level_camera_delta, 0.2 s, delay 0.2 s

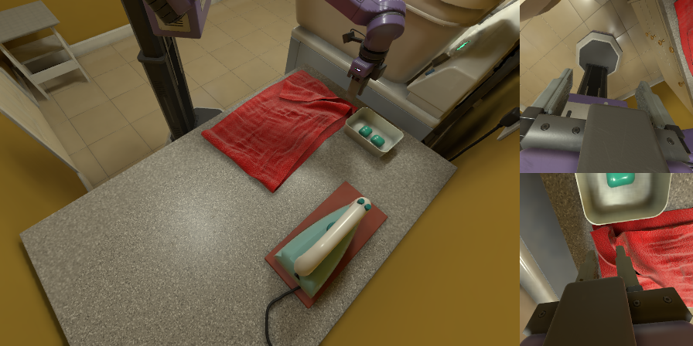R 317 507 574, 5 100 -1, -72 3 -69, 29. L 53 277 960, 0 100 0, -5 0 -100, 94. Camera 586, 5 87 49, 100 -5 0

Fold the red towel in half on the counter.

R406464514501489504500 L499500500500500500500
